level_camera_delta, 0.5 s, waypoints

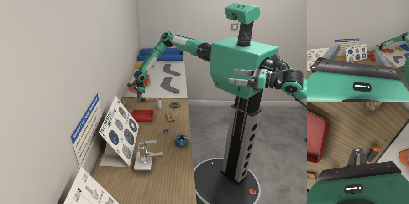R -160 972 1721, -8 100 4, -53 -8 85, 11. L 321 407 878, -88 7 46, 47 7 88, 110. Base. Camera 1899, -2 51 86, 100 4 0

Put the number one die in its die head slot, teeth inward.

R566461392507477525489 L502500498500500500500 B500500500
